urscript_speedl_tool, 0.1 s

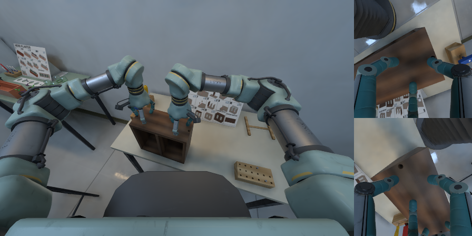R 11 437 333, 0 100 0, -97 0 -23, 64, tips 0 -40 146, 35 20 147, -35 20 147. L -166 439 398, -2 100 2, -96 -2 29, 64, tips 0 40 146, 34 -20 146, -35 -20 147. Base. Head 0 49. Camera 727, 0 76 66, 100 0 0

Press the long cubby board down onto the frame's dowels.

speedl(in_tool([-0.031, 0.047, 0.002, 0.00, 0.00, 0.00]), a=5) # right
rq_move(140) # right
set_thumb([0.000, 0.000, 0.000]) # right
set_index([0.000, 0.000, 0.000]) # right
set_middle([0.000, 0.000, 0.000]) # right
speedl(in_tool([0.000, 0.025, 0.017, 0.00, 0.00, 0.00]), a=5) # left
rq_move(139) # left
set_thumb([0.000, 0.000, 0.000]) # left
set_index([0.000, 0.000, 0.000]) # left
set_middle([0.000, 0.000, 0.000]) # left
set_base([0.000, 0.000, 0.00])
set_head([0.00, 0.00])
